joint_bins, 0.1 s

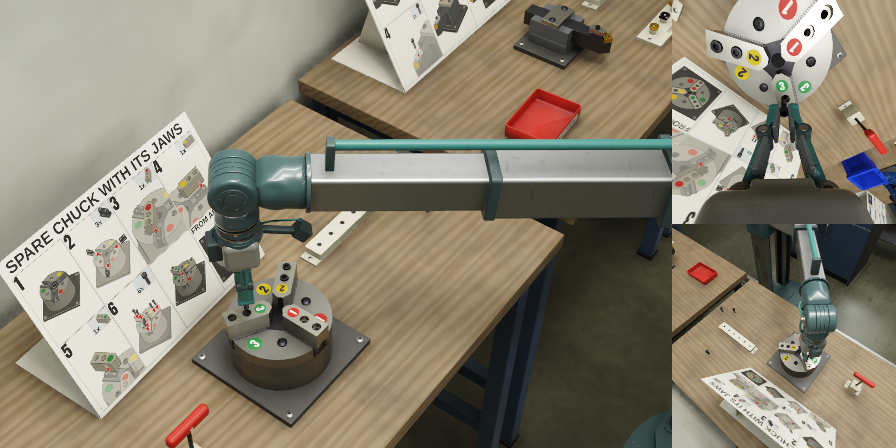R joints 49 93 229 224 0 -93 -8, 646 -691 177, 0 0 -100, 66 75 -1, 11. Torso joints 687. Base. Camera 1376 56 1390, -55 -43 -72, -61 79 -1

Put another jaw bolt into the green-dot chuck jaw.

128 128 128 128 128 128 128 0 128 128 128 128
